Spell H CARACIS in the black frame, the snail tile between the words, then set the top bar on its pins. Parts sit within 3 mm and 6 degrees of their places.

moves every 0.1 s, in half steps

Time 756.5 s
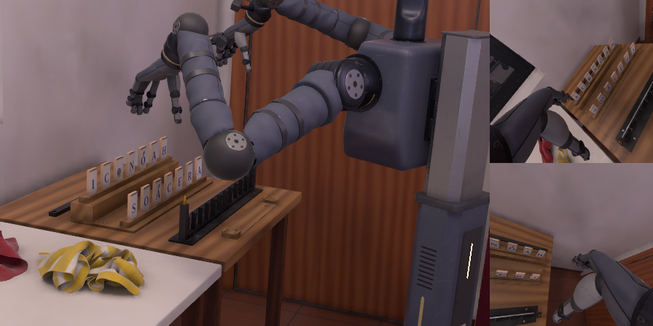C514 R498568803500600500430500572096t515488623i521606624m504606625r487607622l472604602e584544822 L458583696500600500570500428096t515512623i521394624m504394625r487393622l472396602e497585620

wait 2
Ri501500500r500489501l500498501
Ri502500500m501500500r500458494l502476507
Ri502500500m502500500r502437467l506446496
Rm502500500r503451448l507440468
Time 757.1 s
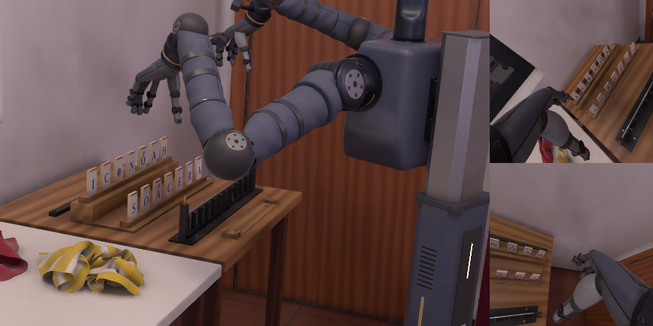C514 R498568803500600500430500572096t515488623i523605624m505606625r488561612l474575609e584544822 L458583696500600500570500428096t515512623i521394624m504394625r487393622l472396602e497585620

Rl505463455
Rl501490466
Rl500500486
Rt500501500i500498501m500499500r500500495l500501494
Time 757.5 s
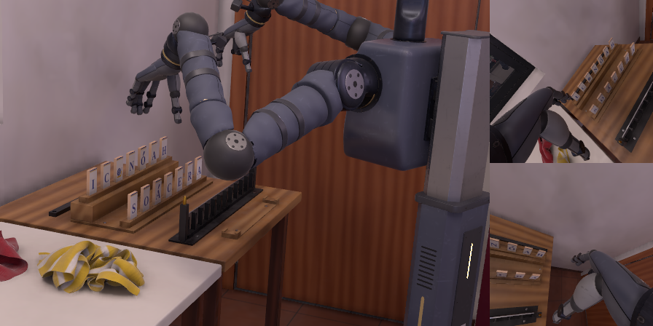C514 R498568803500600500430500572096t515488623i523606624m506606625r490540571l478538564e584544822 L458583696500600500570500428096t515512623i521394624m504394625r487393622l472396602e497585620

R508500509t500509501i500488501m500491500
R520500523t500511501i500486501m500488500
R529500535t500514501i501489500m500488500
R531500539t500512500i501490500m500488500
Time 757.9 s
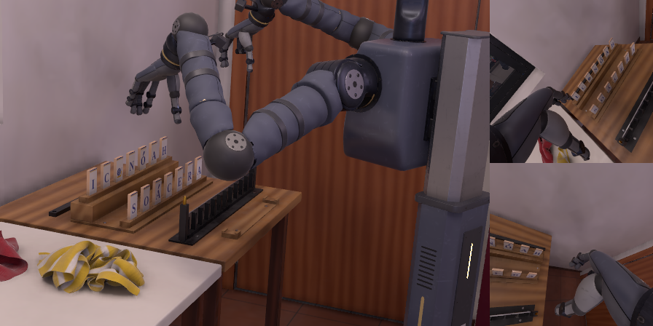C514 R501568808500600500431500572079t515500624i523591626m506595625r490540566l479539560e588545824 L458583696500600500570500428096t515512623i521394624m504394625r487393622l472396602e497585620

R522500527t500512500i500489500m500488500
R510500510t500513500i500489500m500488500
Rt500512500i500489500m500488500
Rt500510500i500488500m500488500
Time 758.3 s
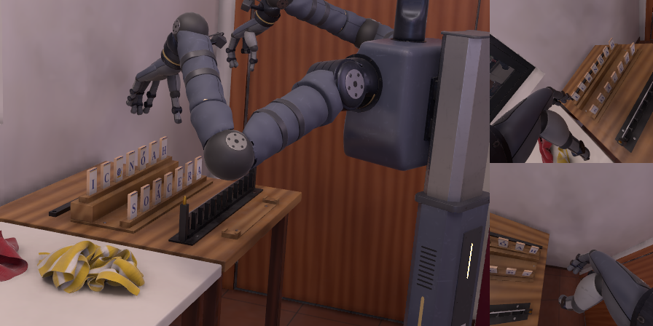C514 R504568811500600500430500572049t515515624i524578626m506579625r490540566l479539560e591545827 L458583696500600500570500428096t515512623i521394624m504394625r487393622l472396602e497585620

Rt500509500i500488500m500488500
Rt500509500i500493500m500495500
Rt500505500i500496500m500495500
Rt500504500m500496500
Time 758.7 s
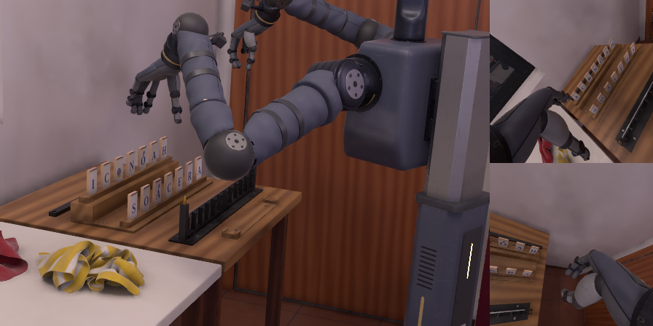C514 R504568811500600500430500572028t515525625i524567626m506569625r490540566l479539560e591545827 L458583696500600500570500428096t515512623i521394624m504394625r487393622l472396602e497585620

Rt500501499i500498499m500498499
Rt501509498i499495499m500496499r500501498l500500498 B500500503
Rt500503499i500498499m500498499r500500499l500500499 B499500511
Rt500507499i500497499m500496499r500500498l500500498 B497500523
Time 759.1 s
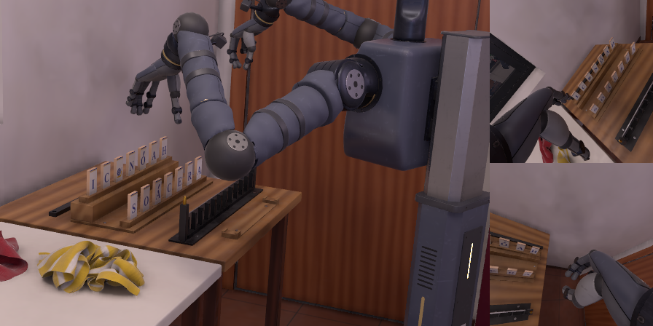C514 R503569810500600500430500571017t516531623i523562625m506564625r490540565l478539559e590545826 L459583694500600500570500429096t515512623i521394624m504394625r487393622l472396602e498585619

Rt499497502i500503501m500501501r500500501l501500501 L501500496 B496500535
R499498494t500497501i500503501 B495500546
Rt500496501 B494500555
B493500562
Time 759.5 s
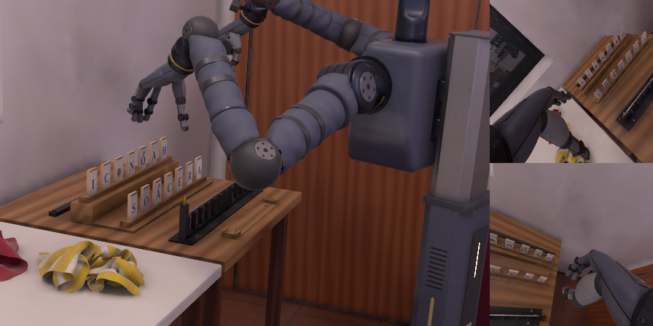C514 R492568794500600500421500561021t515529624i524565625m506565625r490540566l479539560e576545822 L463583674500600500579500439096t515512623i521394624m504394625r487393622l472396602e511585605

L501498498 B493500568
R501498498 B492499574
B492499578
R500500497 L501500498 B491499580
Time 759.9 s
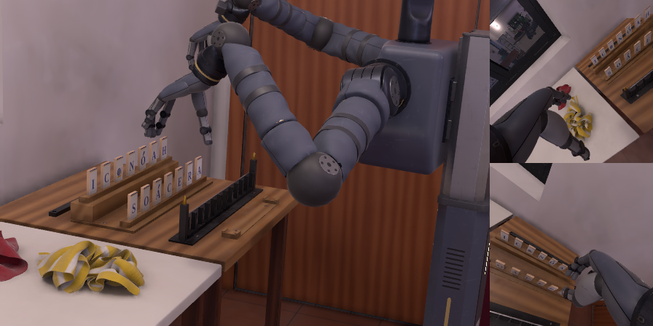C514 R477568766500600500410500543022t515529624i524565625m506565625r490540566l479539560e553545811 L475583642500600500590500457096t515512623i521394624m504394625r487393622l472396602e537585585

B491499579
B491499578
B492499575
B493499570
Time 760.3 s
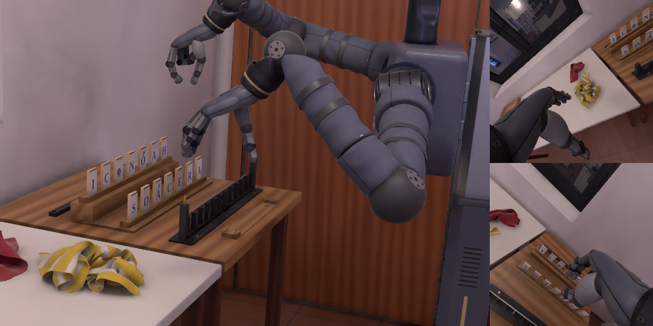C514 R469568732500600500402500521022t515529624i524565625m506565625r490540566l479539560e533545794 L496583611500600500598500479096t515512623i521394624m504394625r487393622l472396602e570586571

B493499563
R500500503 B494500555
B495500546
B496500536
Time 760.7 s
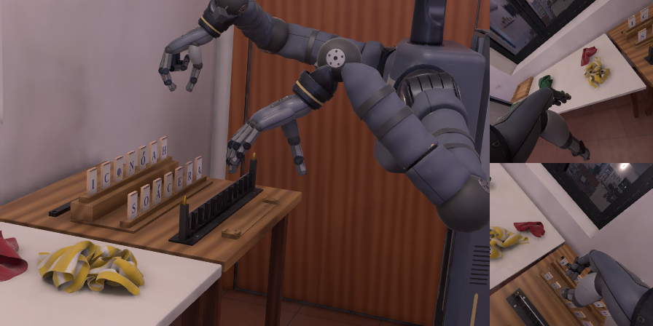C514 R468568707500600500400500504022t515529624i524565625m506565625r490540566l479539560e520545779 L515583593500600500600500496096t515512623i521394624m504394625r487393622l472396602e594586565

R499500504 L498500503 B497500526
L498500503 B499500515
R499500504 L496500505
hold
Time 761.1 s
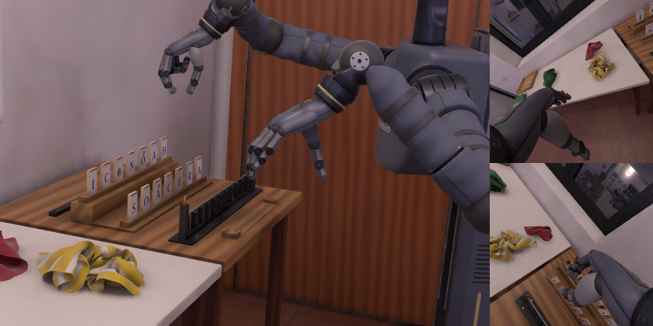C514 R469568700500600500400500499022t515529624i524565625m506565625r490540566l479539560e517545774 L521583588500600500600500501096t515512623i521394624m504394625r487393622l472396602e602585564

L499498502
hold
hold
hold
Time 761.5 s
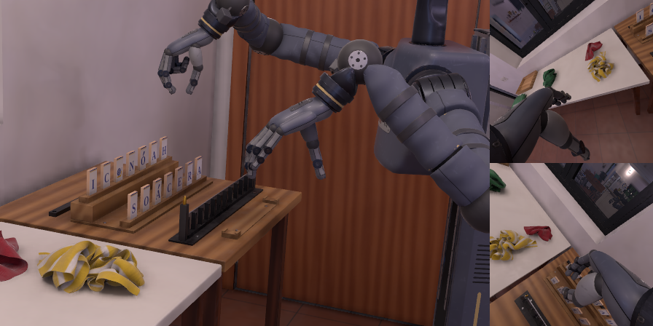C514 R469568701500600500400500499022t515529624i524565625m506565625r490540566l479539560e517545775 L521582588500600500600500501096t515512623i521394624m504394625r487393622l472396602e602585564

hold
R496500522500504500500
R495502546500506500500
R490506576500508500500
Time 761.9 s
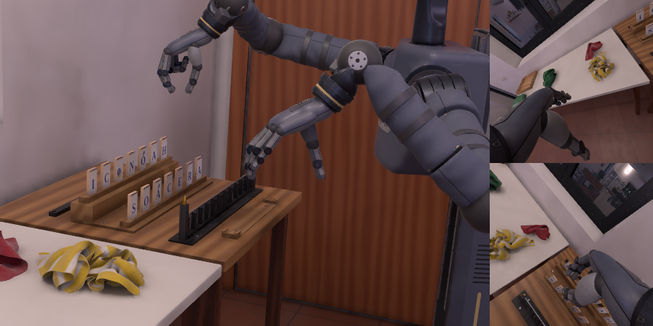C514 R468568703500600500400500501022t515529624i524565625m506565625r490540566l479539560e518545778 L521583588500600500600500501096t515512623i521394624m504394625r487393622l472396602e602585564

R487508596500508500500
R484512606500510500500
R484516606499508502500
R484522603502508501500
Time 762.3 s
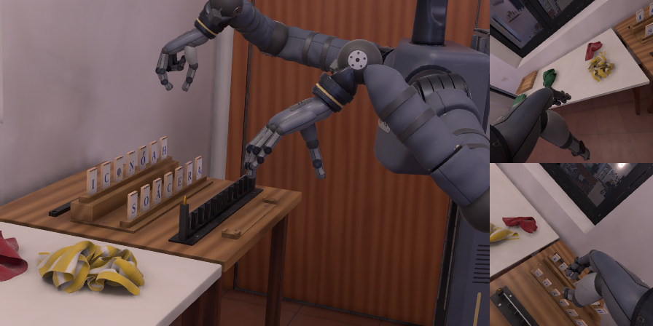C514 R465571727499600500400499507022t515529624i524565625m506565625r490540566l479539560e524549794 L521582588500600500600500501096t515512623i521394624m504394625r487393622l472396602e602585564

R484524603502508501500
R485524602500508500500
R487526603500510500500
R486530605500510500500
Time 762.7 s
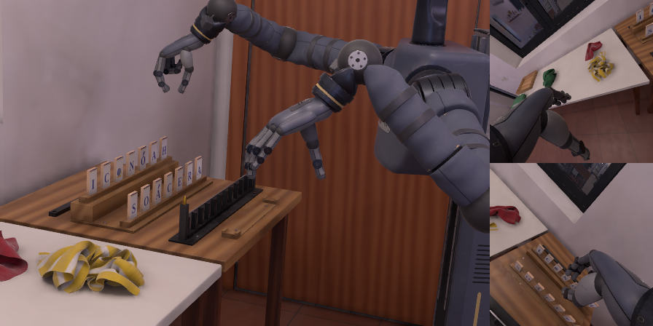C514 R462577749499600500401499514022t515529624i524565625m506565625r490540566l479539560e533553808 L521582588500600500600500501096t515512623i521394624m504394625r487393622l472396602e602585564

R485532602500508500500
R484534601502508501500
R485534599502508501500
R485538599500508500500
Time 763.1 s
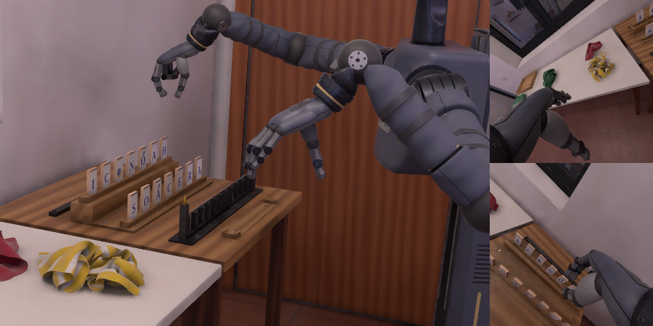C514 R458584771499600501402499520022t515529624i524565625m506565625r490540566l479539560e542557817 L521582588500600500600500501096t515512623i521394624m504394625r487393622l472396602e602585564

R485540599499510502500
R486544597500510503500
R487546596502508501500
R487548593500508500500
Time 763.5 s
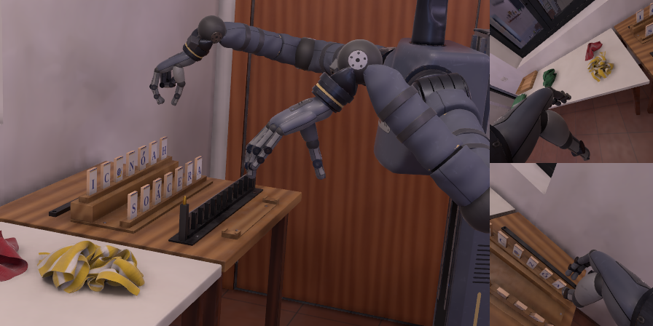C514 R455593792498600501404498526022t515529624i524565625m506565625r490540566l479539560e550561823 L521582588500600500600500501096t515512623i521394624m504394625r487393622l472396602e602585564

R486552590500508500500
R488560589502508501500
R488564582500510503500
R490572566500510503500
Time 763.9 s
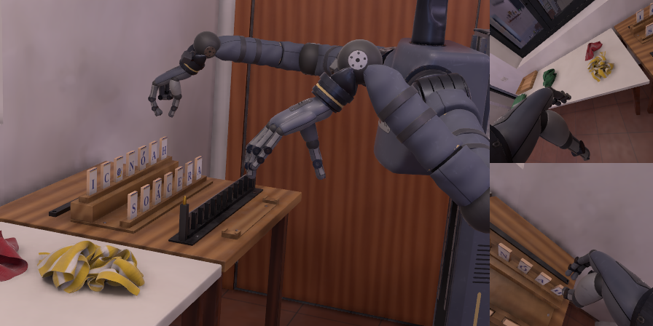C514 R452606811498600501405498532022t515529624i524565625m506565625r490540566l479539560e554565826 L521582588500600500600500501096t515512623i521394624m504394625r487393622l472396602e602585564

R494574548502508501500
R496556525
R498534506
R501518498
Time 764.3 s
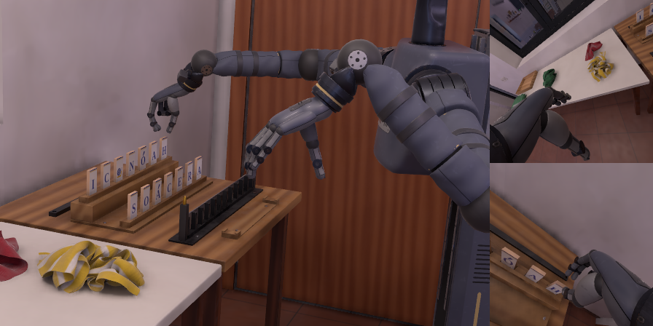C514 R451618817498600501407497536022t515529624i524565625m506565625r490540566l479539560e555568826 L521582588500600500600500501096t515512623i521394624m504394625r487393622l472396602e602585564

R501510498
hold
hold
hold
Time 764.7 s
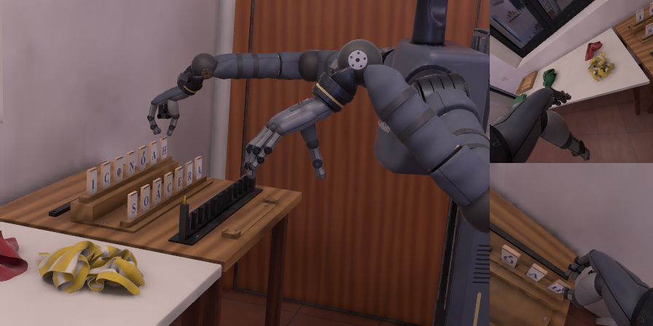C514 R451619817498600501407497536022t515529624i524565625m506565625r490540566l479539560e555569826 L521582588500600500600500501096t515512623i521394624m504394625r487393622l472396602e602585564

R501518498t500506500i500495500m500495500
R502536497497500500500
R503542500t500506500i500495500m500495500
R500534500t500505500i500494500m500495500
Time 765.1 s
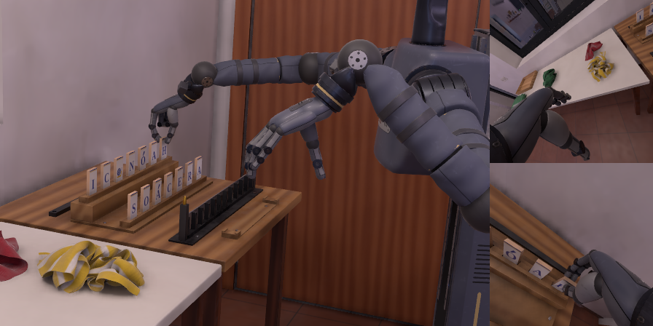C514 R452626817497600500407498536010t515535625i524560626m506560626r490540566l479539560e555570825 L521582588500600500600500501096t515512623i521394624m504394625r487393622l472396602e602585564

R500522500t500505500i500495500m500495500
Rt500505500i500494500m500494500
Rt500502499i500498499m500499499
Rt501508497i499496498m500497498r500500499l500500499
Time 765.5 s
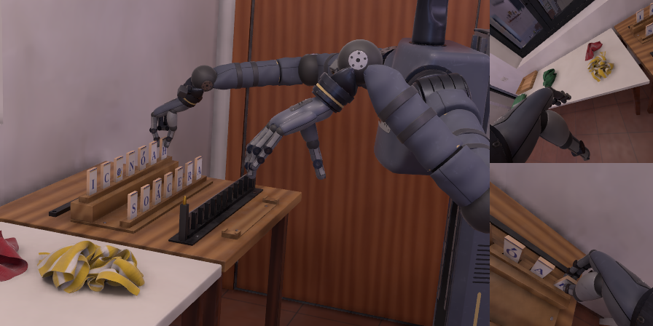C514 R452628817497600500407497536005t515536625i524556626m506556626r490540566l479539560e555571825 L521582588500600500600500501096t515512623i521394624m504394625r487393622l472396602e602585564

Rt501515494i498494497m500494496r500500497l500500497
R500496500t502518493i498492497m500492496
R500478500r500500497l501500497
R501454498i499491497r500500497
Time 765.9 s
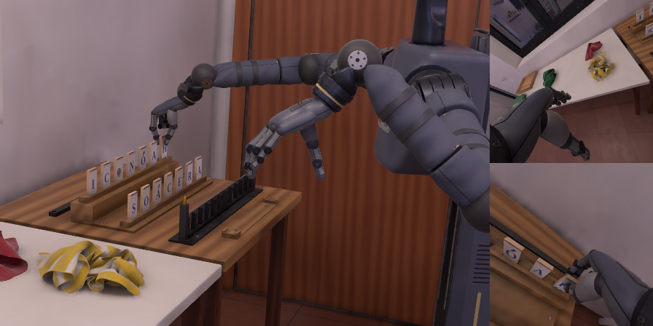C514 R452625817497600500407498536003t515538624i524556625m507556625r490540562l479539556e555571825 L521582588500600500600500501096t515512623i521394624m504394625r487393622l472396602e602585564

R502424491r500500497l501501498
R504406478r500500497l500500498
R510406457
R514416435r500501497l500500498
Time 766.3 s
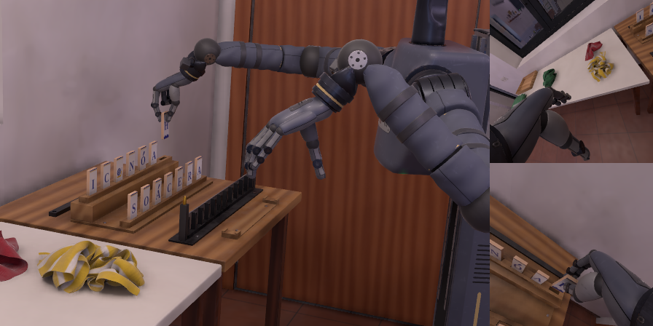C514 R453606810497600500407497536003t515538624i524556625m507556625r491540559l479539554e555566826 L521582588500600500600500501096t515512623i521394624m504394625r487393622l472396602e602585564

R517436418
R519454406
R522472399r499501499l500501499
R523486394501500498500
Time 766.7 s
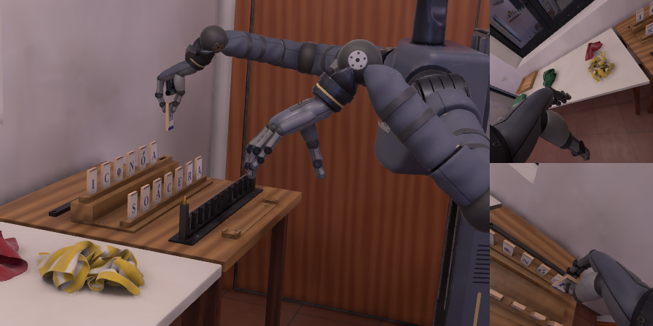C514 R458598790497600501407497536003t515538624i524556625m507556625r490541557l479540552e551563824 L521582588500600500600500501096t515512623i521394624m504394625r487393622l472396602e602585564

R522496391
R523502394r500501499l500501499e460498470
R523510394e458500466
R523514394e455502460
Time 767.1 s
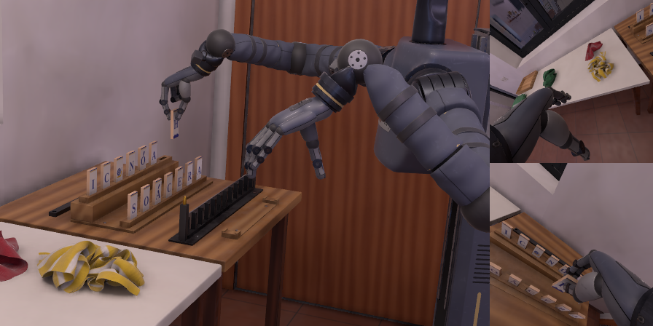C514 R463599767497600501407497536003t515538624i524556625m507556625r490542556l478541551e543563818 L521582588500600500600500501096t515512623i521394624m504394625r487393622l472396602e602585564

R523520394
R522522396
R522524396
R523528397
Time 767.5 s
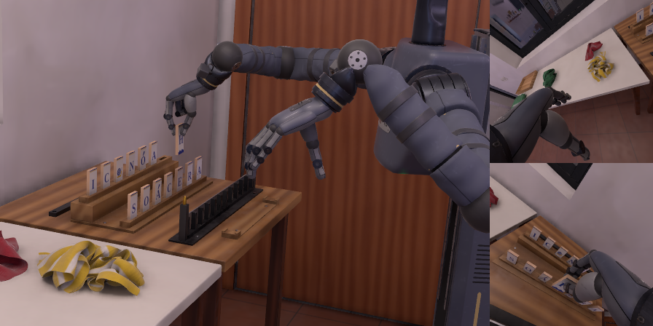C514 R467603744497600501407497536003t515538624i524556625m507556625r490542556l478541551e533565807 L521582588500600500600500501096t515512623i521394624m504394625r487393622l472396602e602585564

R523530397
R522532399
R521534400
R522536401
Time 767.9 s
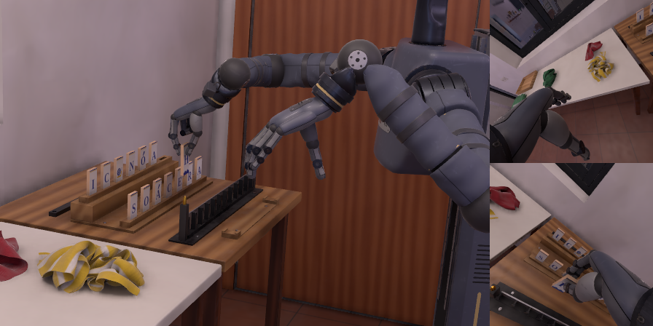C514 R471610725497600501407497536003t515538624i524556625m507556625r490542556l478541551e523569792 L521582588500600500600500501096t515512623i521394624m504394625r487393622l472396602e602585564

R522540401e468512420
R521542403e470500417
R517538418
R514536438
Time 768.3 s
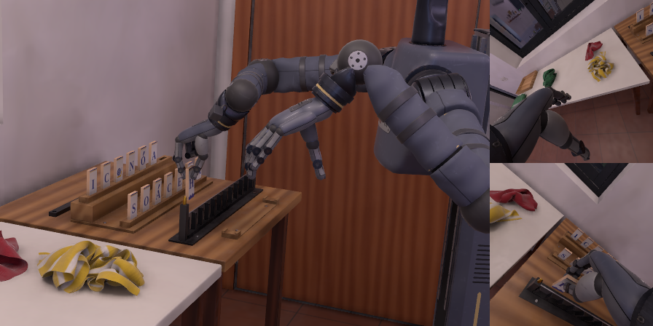C514 R476618705497600501407497536003t515538624i524556625m507556625r490542556l478541551e517571775 L521583588500600500600500501096t515512623i521394624m504394625r487393622l472396602e602585564

R508532466
R503526490t503516494r500501499
R500516503
R500510503
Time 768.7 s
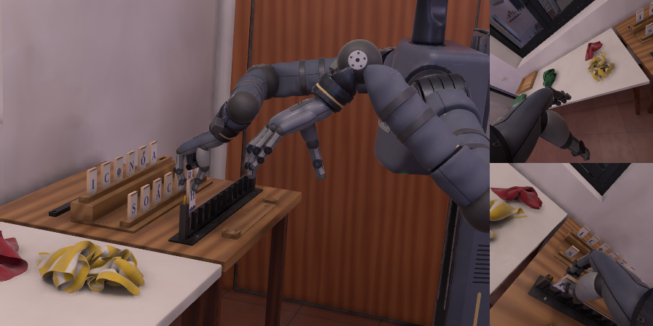C514 R477624701497600501407497536003t516538624i524556625m507556625r490543556l478541551e517574771 L521582588500600500600500501096t515512623i521394624m504394625r487393622l472396602e602585564

hold
R500500500
hold
hold
hold
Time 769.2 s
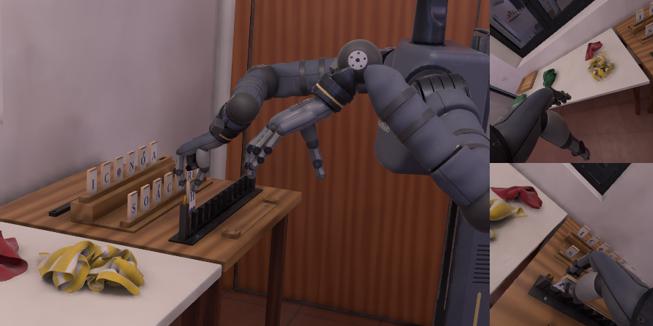C514 R477624701497600501407497536003t516538624i524556626m507556625r490543556l478541551e517574771 L521582588500600500600500501096t515512623i521394624m504394625r487393622l472396602e602585564

R502502501498500503500
R504506501498498506500
R504508501
R500508500
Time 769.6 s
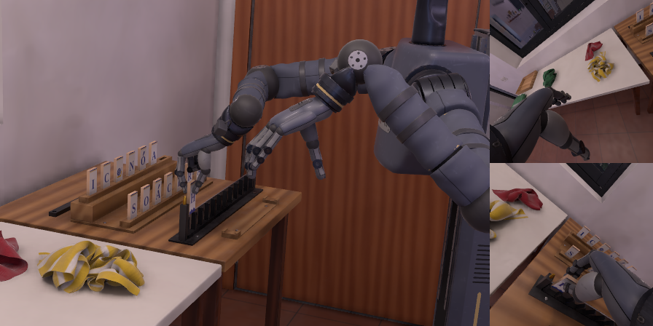C514 R477626701495600500406495535003t516538624i524556626m507556625r490543556l478541551e517575772 L521582588500600500600500501096t515512623i521394624m504394625r487393622l472396602e602585564

R500514500
R500516500
R500510500
hold
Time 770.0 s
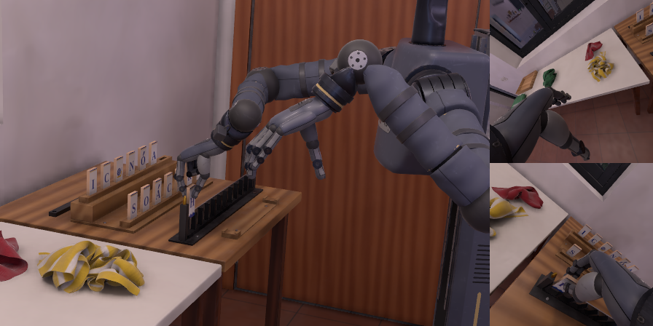C514 R477628701495600500406495535003t516538624i524556626m507556625r490543556l478541551e517576772 L521582588500600500600500501096t515512623i521394624m504394625r487393622l472396602e602585564

hold
R500516500
R500534500t502512496i498493497m499494497
R502540501t501504499i499498499m500498499
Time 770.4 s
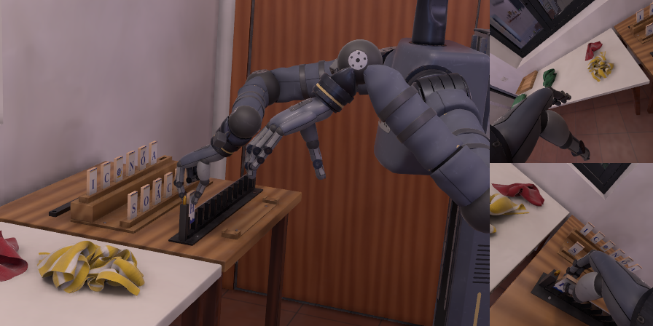C514 R477633701495600500406495535004t516538624i524556625m507556625r490543556l478541551e518578772 L521582588500600500600500501096t515512623i521394624m504394625r487393622l472396602e602585564

R502534501t500499500i500501500m500501500
R500522500t500498500i500502500m500502500
R500510500t500497500i500503500m500503500
Rt500496500i500504500m500504500
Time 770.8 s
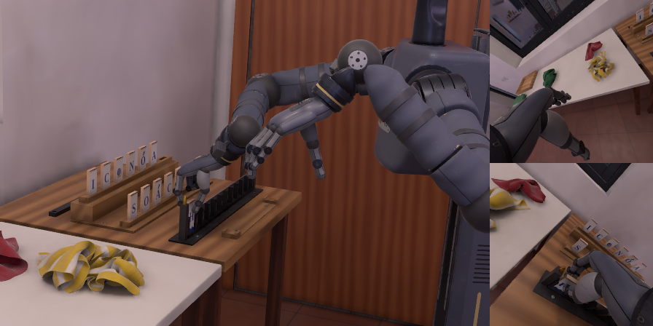C514 R477637701495600500406495535010t516535624i524559625m507559625r490543556l478541551e518580771 L521582588500600500600500501096t515512623i521394624m504394625r487393622l472396602e602585564

R500496500t500493500i500507500m500507500r500498504l500500503
R500476500t499495500l500499503
R499452504r500498507l501498506
R488434526l500499503
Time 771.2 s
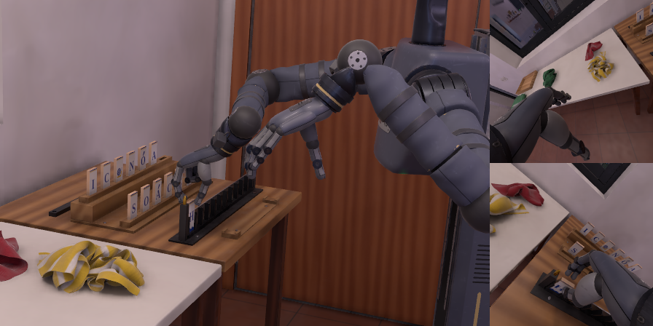C514 R477630701495600500406495535021t515529624i524565625m507565625r490540562l479540556e518577772 L521583588500600500600500501096t515512623i521394624m504394625r487393622l472396602e602585564

R474430551t500499500m499500500r500500504l500500503e505468546
R460444575r500500502l500500502
R452466592r500500502
R449484600500500497500r500500502
